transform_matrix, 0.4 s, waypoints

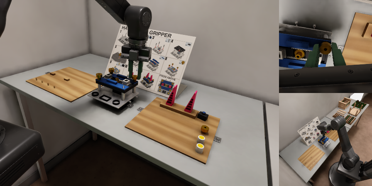R 535 -267 111, 0 0 -100, 4 -100 0, 26. Base. Camera -116 -477 399, 85 24 -47, 31 -95 7
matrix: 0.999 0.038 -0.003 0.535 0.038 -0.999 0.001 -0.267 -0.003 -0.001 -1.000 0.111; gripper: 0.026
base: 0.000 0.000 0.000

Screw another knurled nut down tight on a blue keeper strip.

matrix: 0.812 -0.583 -0.004 0.535 -0.583 -0.812 0.003 -0.266 -0.005 -0.001 -1.000 0.111; gripper: 0.000
